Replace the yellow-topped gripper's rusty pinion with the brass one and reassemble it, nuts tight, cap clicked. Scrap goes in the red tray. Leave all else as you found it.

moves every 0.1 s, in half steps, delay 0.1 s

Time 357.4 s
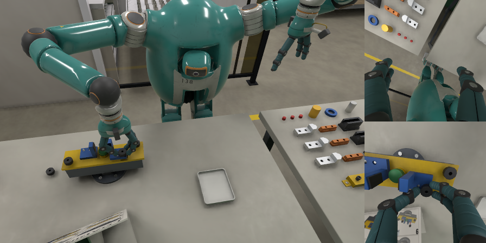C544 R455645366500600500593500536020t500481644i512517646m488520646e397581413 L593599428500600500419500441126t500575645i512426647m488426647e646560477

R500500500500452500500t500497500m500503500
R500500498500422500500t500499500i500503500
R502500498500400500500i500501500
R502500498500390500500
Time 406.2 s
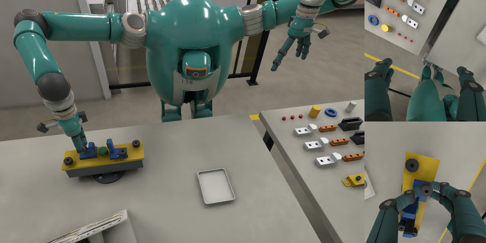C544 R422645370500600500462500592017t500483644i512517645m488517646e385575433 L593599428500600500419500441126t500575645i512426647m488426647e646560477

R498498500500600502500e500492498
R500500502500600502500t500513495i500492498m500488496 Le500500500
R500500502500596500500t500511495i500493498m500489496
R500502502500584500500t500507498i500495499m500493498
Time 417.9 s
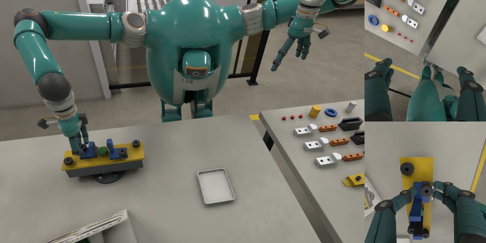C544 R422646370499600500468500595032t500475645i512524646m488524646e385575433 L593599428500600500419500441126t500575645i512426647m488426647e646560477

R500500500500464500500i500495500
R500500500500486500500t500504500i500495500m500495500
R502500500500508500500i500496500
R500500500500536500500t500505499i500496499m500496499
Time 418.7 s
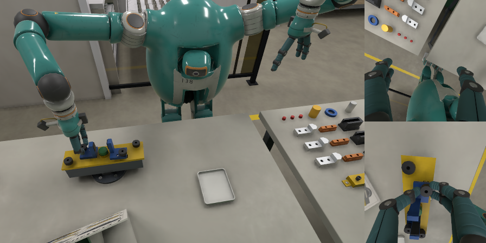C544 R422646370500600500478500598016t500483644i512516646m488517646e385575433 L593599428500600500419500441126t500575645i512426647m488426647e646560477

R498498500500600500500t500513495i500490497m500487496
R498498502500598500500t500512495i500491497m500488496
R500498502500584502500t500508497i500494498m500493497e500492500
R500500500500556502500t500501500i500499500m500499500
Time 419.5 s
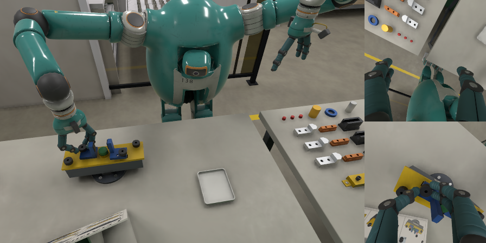C544 R422646370500600500572500570020t500481645i512517646m488519647e385574433 L593599428500600500419500441126t500575645i512426647m488426647e646560477

R500500500500444500500i500505500
R502500498500420500500t500497500i500504500
R502500498500404500500t500498500m500502500
R502502500500400500500
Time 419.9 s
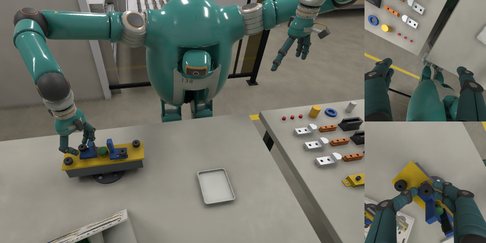C544 R422645370499600500540500592030t500476645i512523646m488523647e385574433 L593599428500600500419500441126t500575645i512426647m488426647e646560477

R502500500500400498500
R502500500500402498500
R500500500500414500500t500504501i500496501m500495500
R502500500500438500500
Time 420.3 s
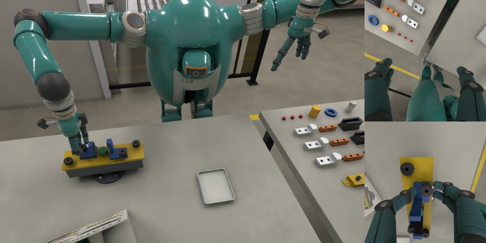C544 R422646370500600500468500595032t500475645i512524646m488524647e385575433 L593599428500600500419500441126t500575645i512426647m488426647e646560477

R502500500500464500500t500505500i500495500m500495500
R500500500500484500500t500502499i500498499m500498499
Rt500511496i500492497m500492497
Rt500502499i500498499m500498499
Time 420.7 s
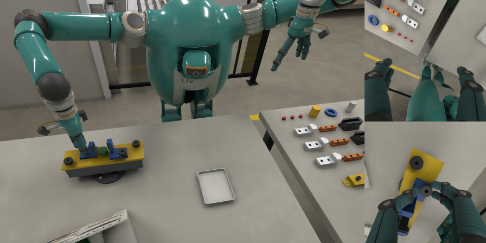C544 R422646370500600500440500580023t500480645i512519647m488519647e385575433 L593599428500600500419500441126t500575645i512426647m488426647e646560477

Rt500511496i500491497m500491497
Rt500519492i500485495m500484495
R500500500500510500500t500524488i500482493m500480492
R500500500500536500500t500524488
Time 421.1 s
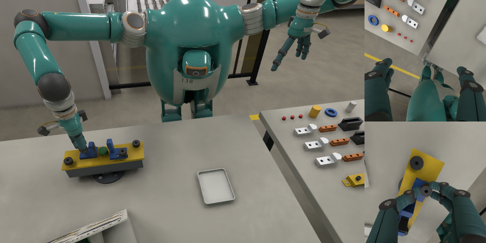C544 R422646370500600500441500581016t500483644i512516645m488517646e385575433 L593599428500600500419500441126t500575645i512426647m488426647e646560477

R498500500500558500500t500525488i500482493m500480492e502492498
R498498500500568500500
R498498500500572500500t500525487i500481492m500479491
R498500500500572500500i500480492m500478491
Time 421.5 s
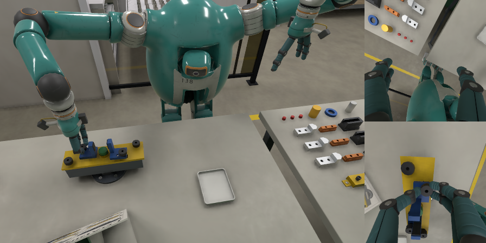C544 R422646370500600500479500598015t500484644i512516646m488517646e385574433 L593599428500600500419500441126t500575645i512426647m488426647e646560477

R498500500500572502500
R500498500500574502500
R500500500500568500500
R500500502500550500500
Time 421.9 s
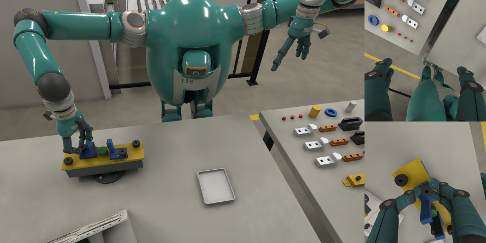C544 R422646370499600500532500595015t500484644i512514645m488517646e385574433 L593599428500600500419500441126t500575645i512426647m488426647e646560477

R500500500500532500500
Rt500525487i500484493m500477490
hold
hold
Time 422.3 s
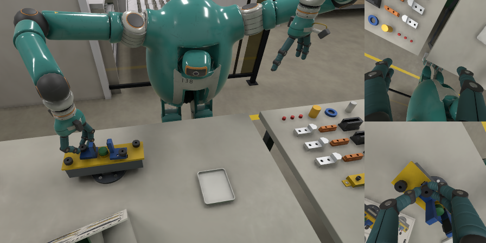C544 R422646370500600500550500587014t500484644i512513645m488517646e385574433 L593599428500600500419500441126t500575645i512426647m488426647e646560477

R502500500500520500500
R502500500498536500500
R500500500498534500500
R500500500500526500500
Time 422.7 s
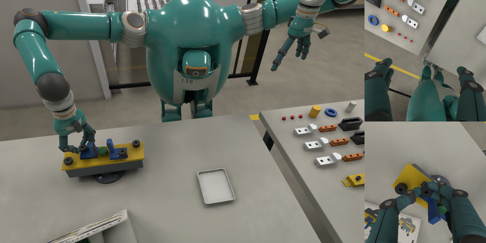C544 R422646370500600500562500578014t500484644i512512645m488518646e385574433 L593599428500600500419500441126t500575645i512426647m488426647e646560477

R500500500500516500500
hold
Ri500486493m500476489
hold
Rt500519491i500489495m500481492
R500500500500498500500t500507498i500496499m500493498
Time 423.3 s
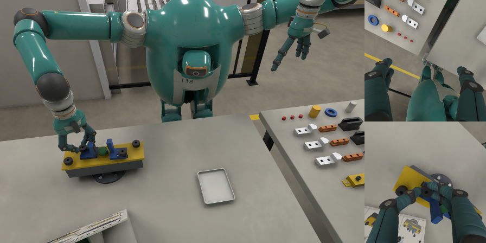C544 R422646370500600500569500572014t500484644i512512645m488518646e385574433 L593599428500600500419500441126t500575645i512426647m488426647e646560477

R500500500500496500500t500499500i500501500m500501500
Rt500498500i500502500m500502500
R500496500500498502500t500497500i500503500m500503500
R502478500t500497500i500504500m500503500
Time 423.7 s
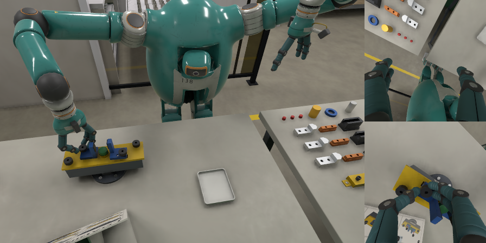C544 R422646370500600500567500574019t500481645i512514645m488520647e385574434 L593599428500600500419500441126t500575645i512426647m488426647e646560477

R502456500500500500500t500494500i500510501m500505500
R503434508i500509501m500503500
R505420520t500496501i500507501m500503500
R510410531t500489501i500512501m500510500
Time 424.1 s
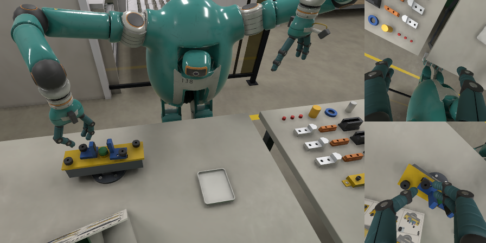C544 R422635371500600500567500574031t500476645i512523646m488524647e385572435 L593599428500600500419500441126t500575645i512426647m488426647e646560477

R513404539t500482501i500519501m500517500
R513412537t500482500i500518500m500517500
R510430531
R508456523
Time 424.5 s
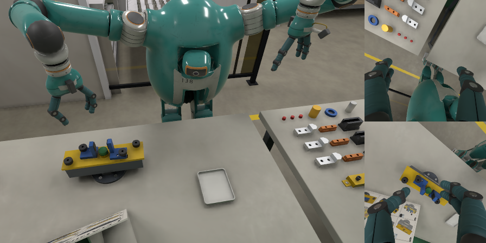C544 R425615379499600499567501574065t500458646i512541647m488541647e384567440 L593599428500600500419500441126t500575645i512426647m488426647e646560477

R507476516
R505490508i500501500
hold
hold
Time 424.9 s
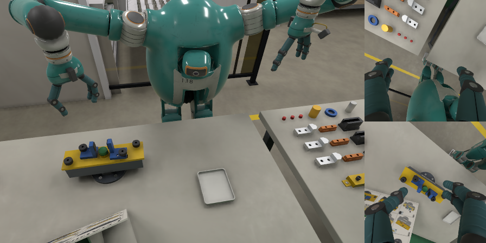C544 R426611382500600500567500574072t500455646i512544647m488544647e384566442 L593599428500600500419500441126t500575645i512426647m488426647e646560477

hold
hold
hold
hold
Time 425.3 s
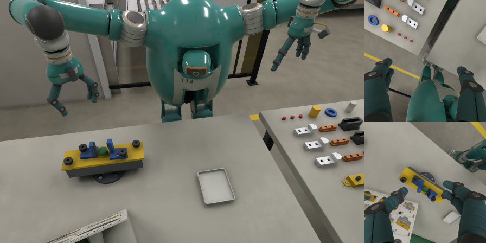C544 R426611382500600500567500574072t500455646i512544647m488544647e384566441 L593599428500600500419500441126t500575645i512426647m488426647e646560477

hold
hold
hold
hold
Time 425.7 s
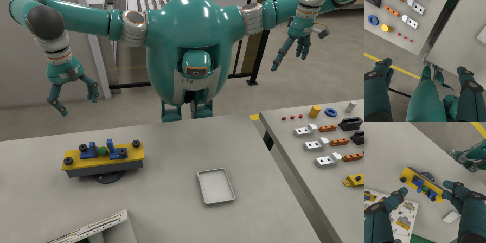C544 R426611382500600500567500574072t500455646i512544647m488544647e384566441 L593599428500600500419500441126t500575645i512426647m488426647e646560477

done
